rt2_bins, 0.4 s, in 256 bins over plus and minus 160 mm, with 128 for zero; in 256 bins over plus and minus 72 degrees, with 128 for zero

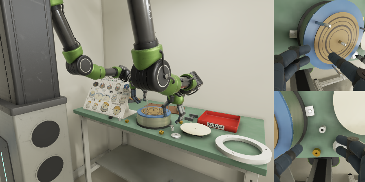R 517 -154 83, 1 16 -99, -7 -99 -16, 60, tips 0 -39 145, 12 38 147, -12 38 147. L 572 85 134, 1 -40 -91, 4 -91 40, 32, tips 0 25 145, 12 -24 146, -12 -24 146. Base. Camera -277 -501 409, 79 58 -20, 59 -81 -1

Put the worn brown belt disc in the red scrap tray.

0 164 169 153 149 126 133 132 128 128 128 128 128 128 128 128 128 131 123 122 126 127 126 187 128 128 128 128 128 128 128 128 128 128 128 128
